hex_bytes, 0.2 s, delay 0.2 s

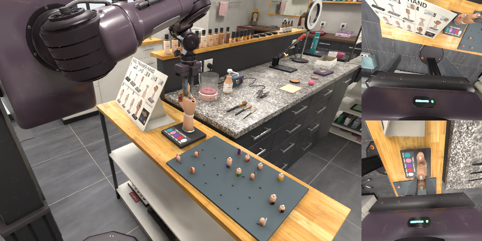R 34 368 896, 0 100 -1, 78 0 63, 18. L -243 160 980, 0 100 0, 71 0 -71, 110. Base. Camera 1437, 0 51 86, 100 -1 0

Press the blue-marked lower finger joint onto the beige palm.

8077FC734800800800B9A7FB8047FD800800800000800800800
